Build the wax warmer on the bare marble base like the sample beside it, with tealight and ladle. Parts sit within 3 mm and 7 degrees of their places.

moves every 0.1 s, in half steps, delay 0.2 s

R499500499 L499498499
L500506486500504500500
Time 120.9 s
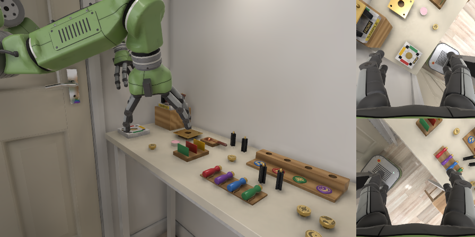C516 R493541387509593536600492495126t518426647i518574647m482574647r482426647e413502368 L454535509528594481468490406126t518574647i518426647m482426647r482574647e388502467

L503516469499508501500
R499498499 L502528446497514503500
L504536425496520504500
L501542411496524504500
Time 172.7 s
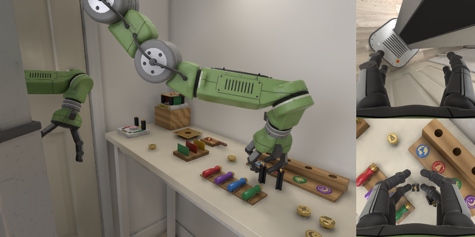C516 R568580408502587549600501495016t518484647i518516647m482517647r482484647e494505392 L407580426481585451419458459126t518574647i518426647m482426647r482574647e350513425

Rt500506498i500491497m500490497r500511496
R499502499t500511495i500484492m500477490r500523489
Rt500516491i500476486m500471484r500530483
Rt500510495i500486492m500477488r500524488
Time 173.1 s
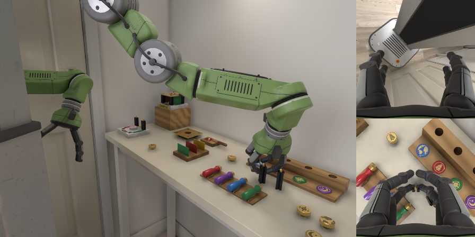C516 R568580408502587549600500494000t518491644i518506644m482514646r482487646e494505392 L407580426481585451419458459126t518574647i518426647m482426647r482574647e350513425

Rt500502499i500496498m500487494r500514494
R499500501t500495502i500506502m500497499r500504499
Rt500494502i500508503m500498500r500503500
R497492500r500503499
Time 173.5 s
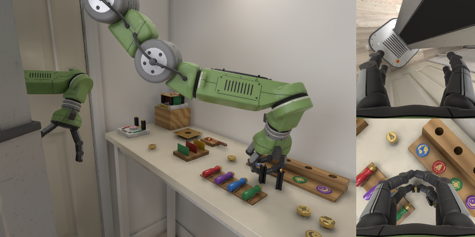C516 R568580408502587549600500495000t518492644i518504643m482514645r482487645e494505392 L407580426481585451419458459126t518574647i518426647m482426647r482574647e350513425

R497484500t500504498i500495498m500489496r500512495
R499470501t500513494i500482491m500478490r500522489
R499460501t500517491i500476486m500471484r500529484
R499462499t500512493i500482489m500472485r500528485
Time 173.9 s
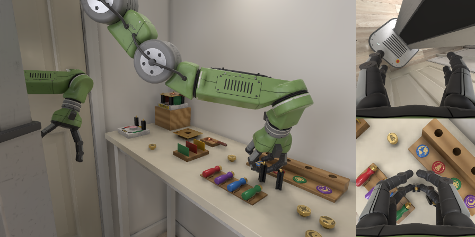C516 R568579408502587549600501494000t518490644i518507644m482514646r482487646e494505392 L407580426481585451419458459126t518574647i518426647m482426647r482574647e350513425

R496472499t500505497i500491495m500480491r500520491
Rt500498500i500501500m500490496r500510496
R500494500t500493503i500509504m500498500r500502500
Ri500509503m500498499
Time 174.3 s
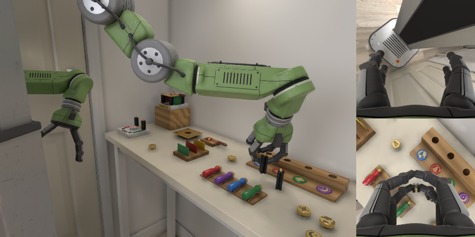C516 R568572408503587549600500494000t518492643i518503642m482514646r482488645e492505392 L407580426481585451419458459126t518574647i518426647m482426647r482574647e350513425

Rt500500501i500501500m500492497r500508497
Rt500512495i500484492m500479490r500522490
Rt500520489i500472484m500468482r500532481
Rt500515491i500478487r500531482
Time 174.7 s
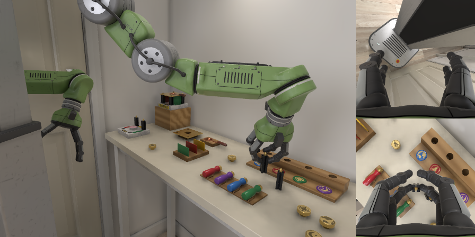C516 R569572408502587549600501494004t518488645i518509644m482514646r482487646e492505392 L407580426481585451419458459126t518574647i518426647m482426647r482574647e350513425

R494492503501498499500t500508495i500488493m500476488r500524487
R489474511t500501499i500498499m500485494r500514494
R475464529501496499500t500494502i500508503m500495498r500504498
R454468556503492497500t500493502i500510504m500498499r500502499
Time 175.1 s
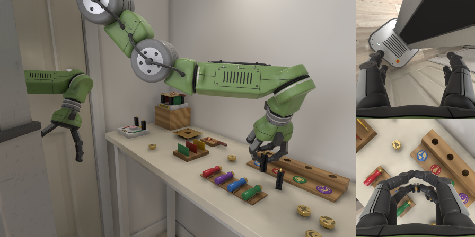C516 R568571408502587549600500495000t518492643i518503641m482514645r482488646e492505392 L407580426481585451419458459126t518574647i518426647m482426647r482574647e350513425

R434482578504488496500t500497501i500506502m500495498r500506498
R427492588504486496500t500509496i500488494m500481492r500519491
R426498587506486497500t500519491i500474485m500469483r500531483
R426500584506486497500t500519490i500474484m500467480r500533480
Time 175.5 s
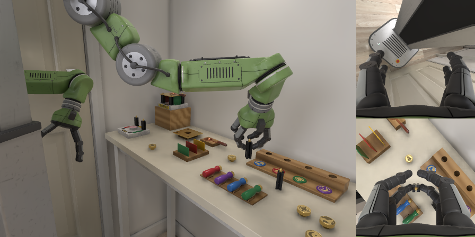C516 R558565421501586551600497501007t518487644i518510644m482515646r482487646e482507396 L407580426481585451419458459126t518574647i518426647m482426647r482574647e350513425

R424500583506486497500t500510495i500485492m500473486r500527486
R423500581506486497500t500503499i500495498m500482493r500518492
R420500581506486497500t500496501i500504502m500492497r500509497
R419500580506486497500t500492502i500510504m500498499r500502499
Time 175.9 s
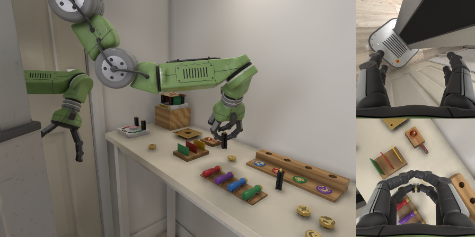C516 R542565439498585553599495511000t518493642i518503641m482513645r482488645e468510400 L407580426481585451419458459126t518574647i518426647m482426647r482574647e350513425

R419498577507486499500t500493502
R419498574507486499500t500503499i500497499m500487495r500512495
R416500574508486497500t500516493i500480489m500474487r500526487
R414500573508486497500t500522489i500471482m500466481r500534480e464504476
